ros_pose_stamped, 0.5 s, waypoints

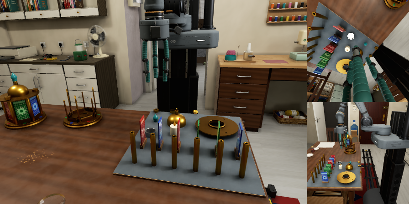R 440 -87 235, -2 0 -100, -38 -92 1, 56. Base. Camera 1176 -21 430, -92 -10 -37, -9 100 -4
pose: {position: {x: 0.4403, y: -0.0868, z: 0.2348}, orientation: {x: 0.981, y: -0.195, z: -0.009, w: 0.003}}
gripper: {position: 0.0558}
base: {forward: 0.0000, left: 0.0000, turn_left: 0.000}

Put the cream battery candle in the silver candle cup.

pose: {position: {x: 0.4712, y: -0.0165, z: 0.1912}, orientation: {x: 0.972, y: -0.235, z: -0.005, w: -0.001}}
base: {forward: 0.0000, left: -0.0002, turn_left: 0.000}
